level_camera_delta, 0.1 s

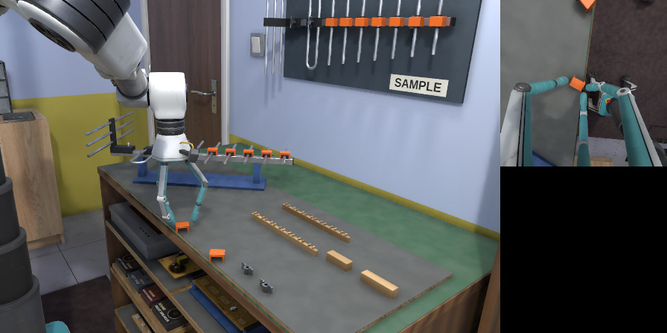R -166 412 852, 0 100 0, -97 0 -22, 30, tips 0 -42 200, 10 6 200, -10 5 200. Base. Camera 453, 1 32 95, 100 -2 0

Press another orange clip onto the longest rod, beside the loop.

R499514500500501500499t500500500i500500500m500500500
